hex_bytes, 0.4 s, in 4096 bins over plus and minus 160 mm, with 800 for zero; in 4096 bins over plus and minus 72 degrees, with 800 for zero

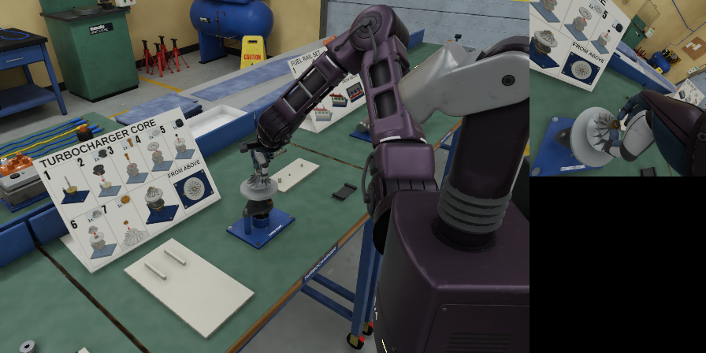R -30 539 863, 1 100 0, -34 0 94, 10, tips 15 24 90, 14 56 92, 6 37 62, -8 34 56, -18 33 49. Base. Camera 716, -2 54 84, 100 3 0

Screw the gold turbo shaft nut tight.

81481F7FA7F58092B2DF4800800800800800800800800800800800800800800800800800800
